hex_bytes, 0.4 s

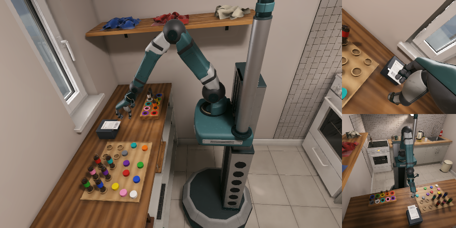R -351 705 885, -1 100 1, -99 -1 17, 38, tips 15 20 124, 21 73 125, 4 74 126. Base. Camera 870, -6 62 78, 100 10 0

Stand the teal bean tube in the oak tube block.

CD586B81780F8135B99A1800800800800800800800800800800800800
